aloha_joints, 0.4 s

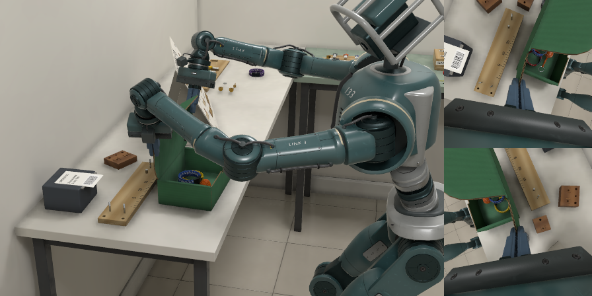R joints 84 29 -63 61 -88 92 -48, 608 -157 987, 8 40 -91, 99 -17 1, 2. L joints 83 27 -60 58 -92 94 -51, 614 161 986, 7 -40 -92, -99 -16 -1, 2. Torso joints 335. Base. Camera 34 1705 1739, 23 -88 -41, -97 -25 0
[1.448, 0.465, -1.041, 1.013, -1.601, 1.643, -0.889, 0.02, 1.467, 0.501, -1.108, 1.072, -1.542, 1.598, -0.846, 0.02, 0.335, 0.000, 0.000, 0.000]

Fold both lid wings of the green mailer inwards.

[1.396, 0.576, -1.049, 1.327, -1.690, 1.548, -0.334, 0.03, 1.430, 0.612, -1.124, 1.385, -1.648, 1.490, -0.280, 0.03, 0.335, 0.000, 0.000, 0.000]
